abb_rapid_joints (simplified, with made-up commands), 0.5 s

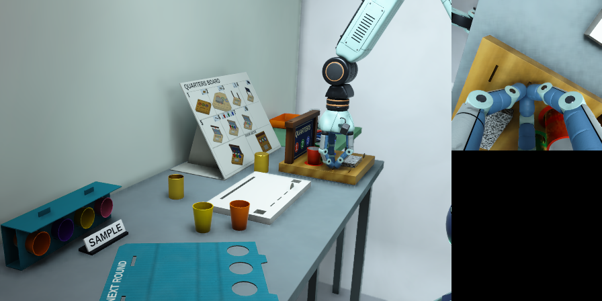R joints 9 13 127 3 30 -6, 344 -56 47, -1 0 -100, 100 -9 -1, 0, tips 0 -9 147, 6 4 146, -7 4 145. Torso joints 209. Base. Camera 129 1127 398, 40 -88 -26, -91 -42 1
MoveAbsJ [8.7,13.4,127.1,2.9,29.9,-5.8], v10, fine, tool0;
g_MoveTo 0.5;
Set_thumb [0.0,-8.9,146.7];
Set_index [5.9,4.2,145.7];
Set_middle [-7.3,4.5,145.4];
Set_torso [209.2];
Set_base [0.0,0.0,0.0];

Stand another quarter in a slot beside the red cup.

g_MoveTo 16.2;
Set_thumb [0.0,-16.1,146.2];
Set_index [13.8,7.6,145.8];
Set_middle [-14.2,7.9,145.5];
Set_base [0.0,0.1,0.0];
